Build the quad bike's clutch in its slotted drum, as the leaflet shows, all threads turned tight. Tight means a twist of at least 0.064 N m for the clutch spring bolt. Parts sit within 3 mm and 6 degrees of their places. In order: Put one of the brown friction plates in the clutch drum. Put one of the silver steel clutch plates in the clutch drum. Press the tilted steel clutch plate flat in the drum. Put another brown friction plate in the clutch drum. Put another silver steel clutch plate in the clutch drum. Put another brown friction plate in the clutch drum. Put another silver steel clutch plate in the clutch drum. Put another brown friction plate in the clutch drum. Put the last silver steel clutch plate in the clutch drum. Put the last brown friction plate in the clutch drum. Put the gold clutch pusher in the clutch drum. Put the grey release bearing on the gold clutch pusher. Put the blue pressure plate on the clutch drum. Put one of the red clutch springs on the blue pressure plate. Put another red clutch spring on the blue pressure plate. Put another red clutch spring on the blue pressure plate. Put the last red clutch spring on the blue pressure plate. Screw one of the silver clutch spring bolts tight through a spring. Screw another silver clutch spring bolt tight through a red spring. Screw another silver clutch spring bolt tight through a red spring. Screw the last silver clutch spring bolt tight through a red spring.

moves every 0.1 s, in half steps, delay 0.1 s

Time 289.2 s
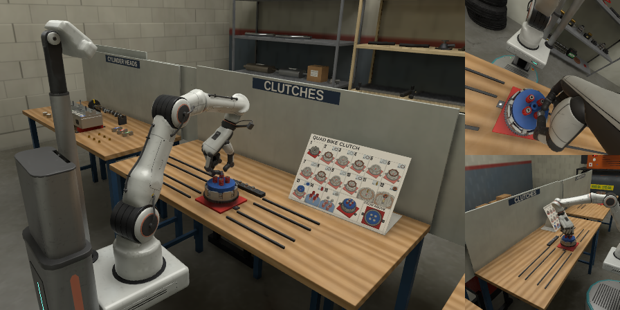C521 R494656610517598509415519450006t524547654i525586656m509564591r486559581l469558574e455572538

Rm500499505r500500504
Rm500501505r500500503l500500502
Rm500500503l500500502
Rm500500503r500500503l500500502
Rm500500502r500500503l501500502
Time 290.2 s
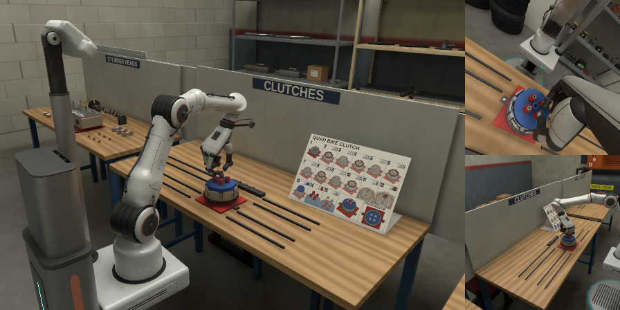C521 R494655609514598513426519435007t525547654i525587656m509562605r486557594l470556584e454571538

R501498493499396499500
R501498493499394499500
R503498494499396499500
R504498496499398499500
R503498497501396499500
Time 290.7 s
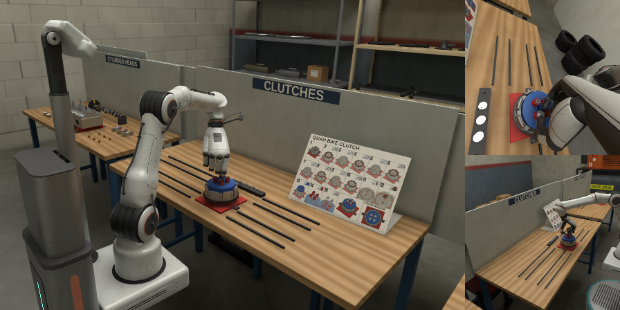C521 R494655609495598519522520404007t524546655i525587656m509562605r486557594l470556584e445567533

R503498497501396499500
R503498497500396497500
R501498499500396497500
R501498499500396489500
R500498497500400477500t500501500i500499500
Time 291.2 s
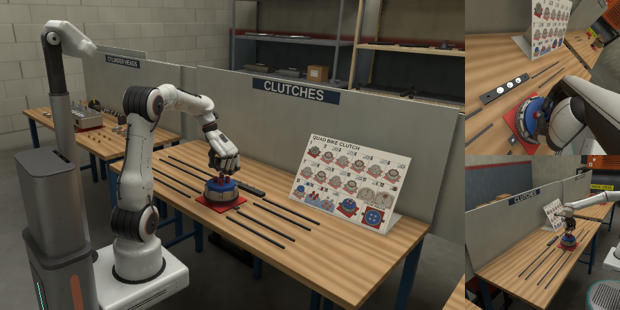C521 R494655608482598506592519466007t524546655i525587656m509562605r486557594l470556584e437560517

R496498499504406473500t500505500i500495500
R496500499509410475500
R497502497511424480500t500504500i501495500
R499500496509452489500t500498500i501495500
R500498497504476496500i501495500
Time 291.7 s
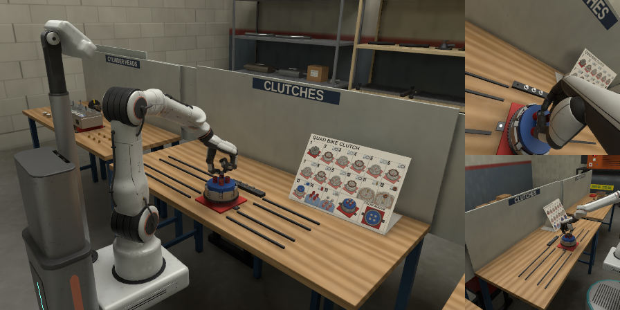C521 R495656608500600499590500544001t525550655i525584657m509562605r486557594l470556584e430558497

R500498497503496500500t501507496i501492495m500500499r500500499l500500499
R500500497t502519491i503483489m500500496r500500496l500500496
R499500499501500501500t503527485i505475482m500500495l501500496
R499500499499514504500t503524487i505476484m500500495r500500496l501501496
R499500499494552511500t504526486i506475484m500500495r500500496l501501496
